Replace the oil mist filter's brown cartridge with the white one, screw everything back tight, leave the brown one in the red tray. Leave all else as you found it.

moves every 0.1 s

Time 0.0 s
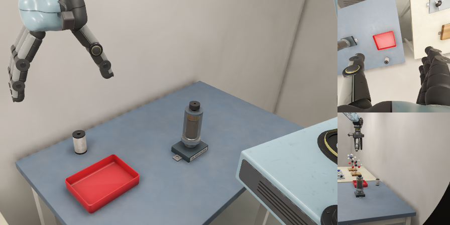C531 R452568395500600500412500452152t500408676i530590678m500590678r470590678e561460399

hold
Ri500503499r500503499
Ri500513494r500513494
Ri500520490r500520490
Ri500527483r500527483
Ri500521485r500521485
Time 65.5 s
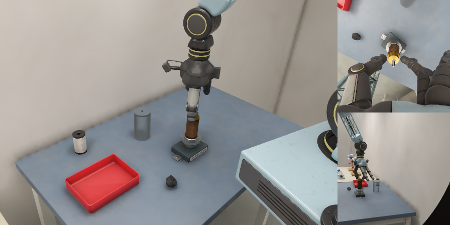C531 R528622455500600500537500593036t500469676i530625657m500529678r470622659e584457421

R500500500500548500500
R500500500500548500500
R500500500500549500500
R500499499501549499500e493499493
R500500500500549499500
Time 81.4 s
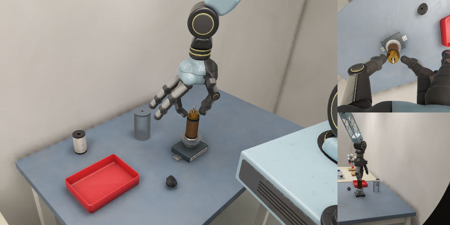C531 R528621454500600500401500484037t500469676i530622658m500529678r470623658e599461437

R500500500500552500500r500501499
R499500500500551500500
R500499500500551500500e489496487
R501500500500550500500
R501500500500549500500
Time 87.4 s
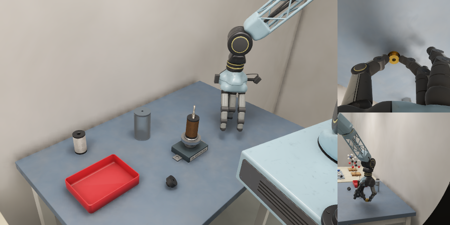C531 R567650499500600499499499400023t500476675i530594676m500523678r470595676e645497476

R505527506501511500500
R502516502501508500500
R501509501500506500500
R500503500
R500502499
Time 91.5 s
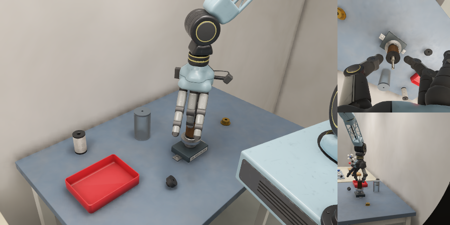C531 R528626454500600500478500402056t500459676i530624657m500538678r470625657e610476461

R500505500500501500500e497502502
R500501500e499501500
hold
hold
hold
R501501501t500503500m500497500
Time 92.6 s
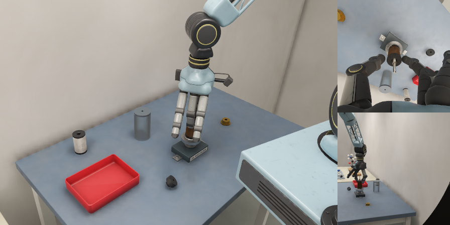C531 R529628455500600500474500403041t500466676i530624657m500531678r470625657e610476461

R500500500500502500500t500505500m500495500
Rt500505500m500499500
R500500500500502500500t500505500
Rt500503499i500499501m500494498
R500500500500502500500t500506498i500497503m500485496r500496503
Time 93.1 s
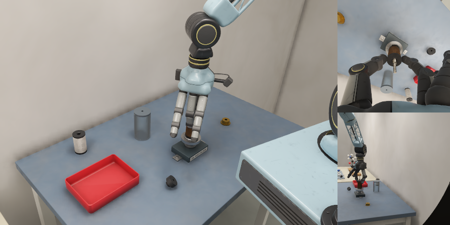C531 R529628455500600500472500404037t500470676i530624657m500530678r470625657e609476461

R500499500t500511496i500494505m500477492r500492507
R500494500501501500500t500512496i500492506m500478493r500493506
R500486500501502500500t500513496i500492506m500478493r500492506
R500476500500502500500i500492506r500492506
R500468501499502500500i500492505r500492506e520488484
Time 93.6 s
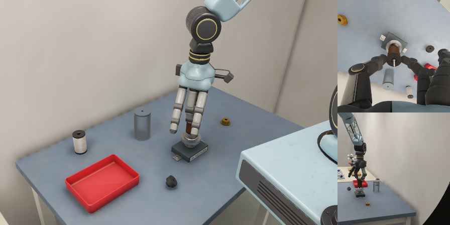C531 R528622455500600500469500405034t500471675i530614665m500528678r470614666e612472456

R500458501500502500500i500492505r500492505e524485478
R500450500500503500500i500492505r500494504
R500446500500503500500i500493504
R498448499i500493504r500495503
R485460491500502499500i500493504r500497502
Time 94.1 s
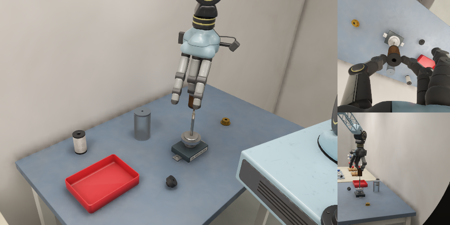C531 R528597455499600500465500406034t500471675i530603672m500528678r470605672e624464442

R471474482500503499500e485496495
R462490476i500494503r500499500e477507516
R463501475499502500500r500500499e475517534
R464508476499502500500r500499500e472524543
R462511476500502500500r500496502e468529545
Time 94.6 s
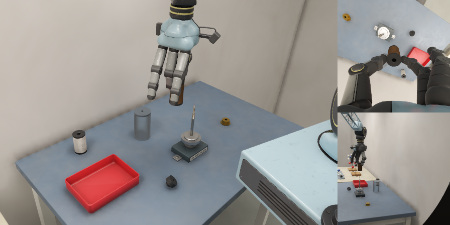C531 R511592443500600500461500408034t500471675i530595676m500528678r470602673e613468451

R462513475500502501500r500494503e464533544
R463515475500502501500e460527531
R464516475500502501500e455517514
R464518474500502500500r500497501
R464519475500502501500
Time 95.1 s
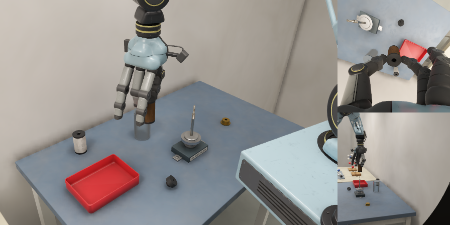C531 R492600430501600500457501410034t500471675i530595676m500528678r470596676e590480463

R463523476500502501500
R462525475500502501500e450518500
R463528475500502501500
R465531477500502501500
R468534479500502501500
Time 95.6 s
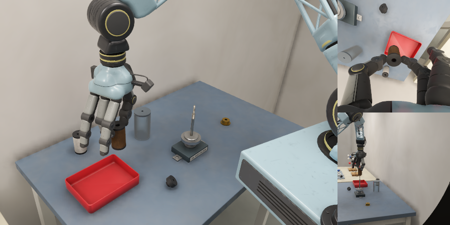C531 R473614417501600500454501411034t500471675i530595676m500528678r470594676e563489462

R472537481500503501500e458525497
R480534487
R489527493500502501500
R496518497
R499511500500501501500
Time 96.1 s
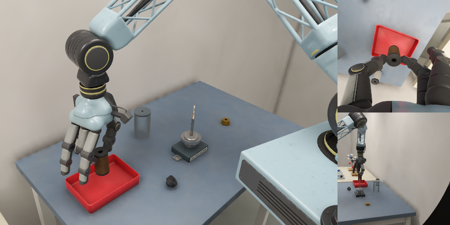C531 R463630411501600500450501413034t500471675i530595676m500528678r470594676e547499460

R500505500
hold
hold
hold
R500504500
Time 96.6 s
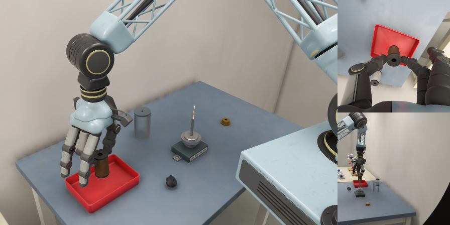C531 R463632411500600500450500413034t500471675i530595676m500528678r470594676e547500460

R500510500
R501518500
R501522501
R500522500e491513504
R500518500
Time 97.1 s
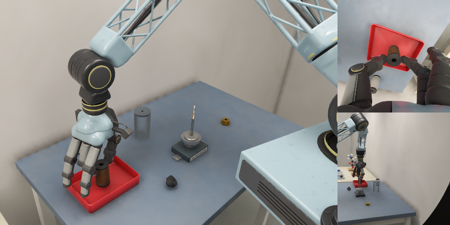C531 R463642411500600500450500413034t500471675i530595676m500528678r470594676e543504461

R500512500
R500505500500500501500
R501502500
hold
R500502500
hold
R500500500
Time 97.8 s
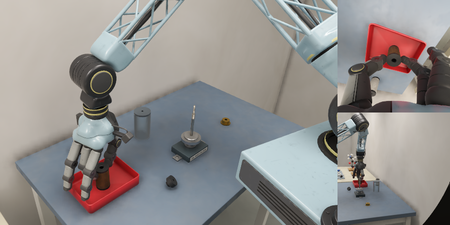C531 R463643411500600500450500414034t500471675i530595676m500528678r470594676e542506462

hold
hold
hold
R500500500
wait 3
Rm500480494
R500501500500501500500t500506498m500490497
Rt500499500m500499500
R501501500500502500500m500501500
hold
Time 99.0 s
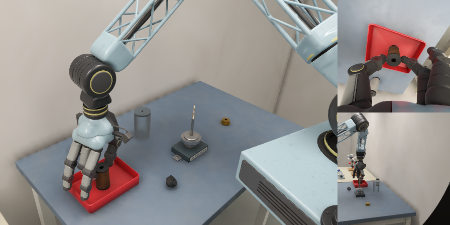C531 R463643411500600500448500414037t500469676i530595676m500529678r470594676e542505461

R500500500500502500500t500499500m500501500
R500498500m500501500
R500493500500501500500t500494500i500504498m500505500r500504498
R500486500t500490500i500515492m500509500r500516491
R500476500t500492500i500517491m500507500r500517491
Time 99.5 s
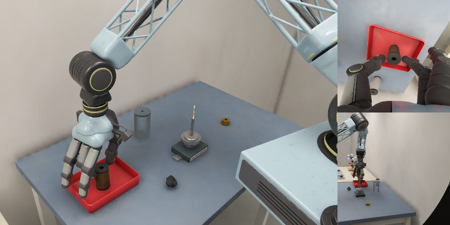C531 R463641411500600500447500415047t500464676i530600673m500534678r470600674e543503461

R499470503i500516490r500516490
R490470516i500514490r500514490e513494505
R480475532i500512491r500512491e510504511
R473482542r500509493e505511514
R471488545500501500500i500505496e500514513
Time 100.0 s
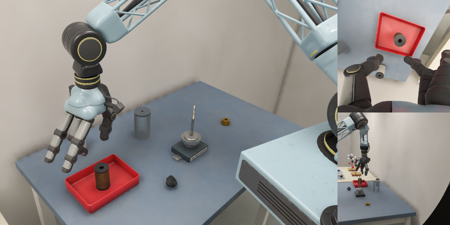C531 R456627422500600500447500415055t500460676i530622659m500538678r470623658e549502464

R471493545500501500500e496517511
R471498545r500501499e493519510
R471504544e490522510
R473510541e488524509
R481516531r500502498e489521506
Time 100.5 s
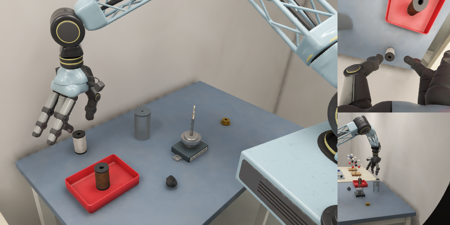C531 R441627444500600499446499416055t500459676i530625657m500538678r470623658e545513470

R488517519e491516504
R495513508e494510502
R498509503
R500505500
hold
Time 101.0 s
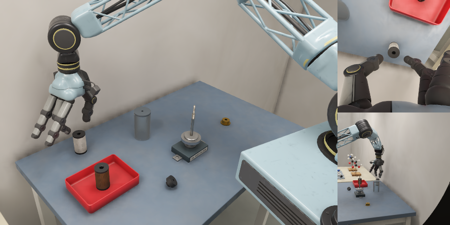C531 R438633450500600500446500416055t500459676i530625657m500538678r470623659e542518471

hold
R500500500500501500500
hold
hold
R501506500t500501500m500498500r500502498
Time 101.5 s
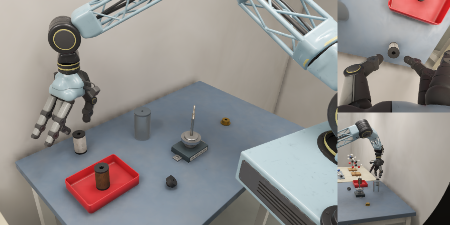C531 R438633450500600500445500416055t500459676i530625657m500538678r470623659e542518471

R501513501t500502500m500496499
R501521501t500506499i500497502m500491498r500499500
R501523501t500500501i500499500m500499500r500503497
R501520500t500500501i500501499r500505496
R500512499t500499500r500503497
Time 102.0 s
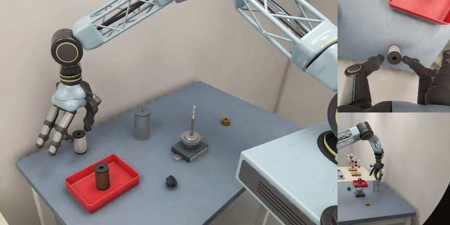C531 R438643450500600500445500416049t500461676i530624658m500534678r470621660e540522472

R500504500r500504496
R500501500m500501500r500502498
hold
hold
hold
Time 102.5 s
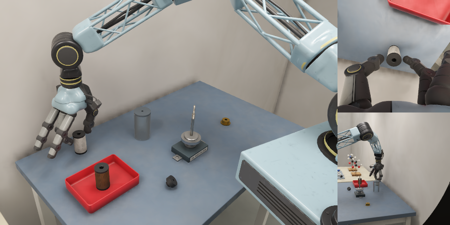C531 R438644450500600500445500416051t500462676i530625657m500536678r470625657e539523472

R501499501500499500500t500501500m500498500
R501499500500498500500t500504500m500495500
hold
R500500500500498500500t500504500m500495500
Rt500504500m500495500e501503503
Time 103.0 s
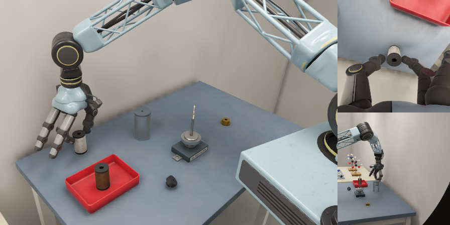C531 R438644450500600500448500415041t500465676i530625657m500530678r470625657e540523472

R500500500500498500500t500504500m500495500
Rt500504500m500495500
R500500499500498500500t500501500m500500501
Rt500506499i500497503m500489497r500497503
R501500500500499500500t500513496i500493506m500477491r500493506
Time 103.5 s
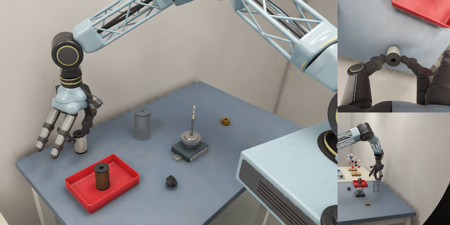C531 R438644450500600500450500413034t500468676i530624658m500526678r470624658e540524473

R501500500500498500500t500519494i500493506m500469487r500493506
R501499500i500492506m500472488r500492506
R503494500500498500500t500520493i500492506m500471488r500492506
R506487500500498500500i500492506r500492506
R514479501500497500500i500492505r500492505
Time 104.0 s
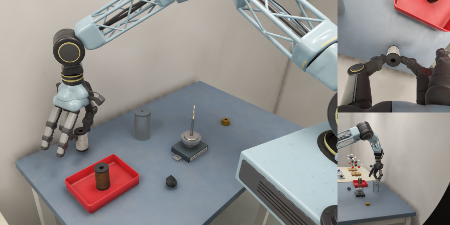C531 R440641450500600500453500412032t500469675i530611668m500525677r470611668e541522473

R522474502500497500500i500492505r500492505
R532469503500497500500i500492505r500492505e532474506
R538465502500497500500i500492505r500492505e539470506
R543464503500497499500e543468503
R545464502499496499500e544467500
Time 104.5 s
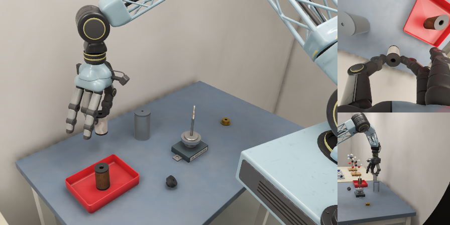C531 R458624451499600501459500409032t500469675i530600674m500525677r470600674e558507475

R546466502499496499500e546469499
R546467503499497499500e547470498
R547468503500497499500e548472496
R547469503500497499500
R548470502499497499500
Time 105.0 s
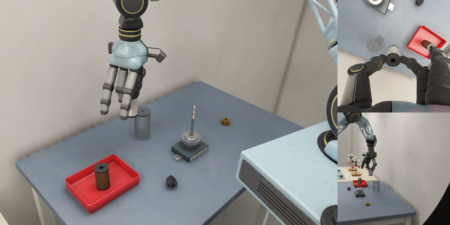C531 R483607453499600501465500406032t500469675i530600675m500525677r470599675e584491472

R548472502499496499500
R547474503499496499500e550480489
R545476503499497499500e548484488
R544479503500498499500e547486487
R544481502500497499500e544481478
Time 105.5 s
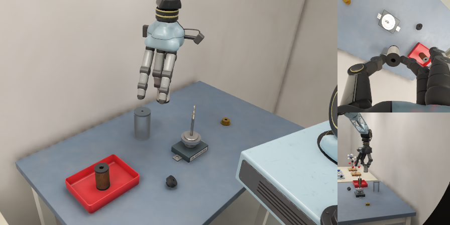C531 R506595454499600501470500404032t500469675i530600675m500525677r470599675e610480466

R543484502499497499500e538472464
R541489502499498499500e530468455
R540494502500498499500e524470452
R534502502500497499500e518480465
R525511502500497500500e512493485
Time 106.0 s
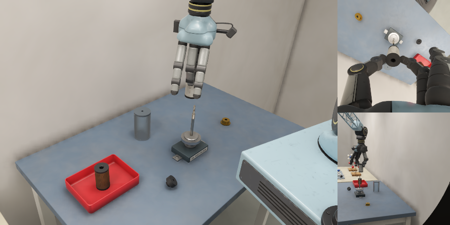C531 R526592455500600500475500403032t500469675i530599675m500525677r470599675e626466445

R513514502499498500500e505501500
R506512501499498499500e500503505
R502506500e498502504
Re499501501
R500500500
hold
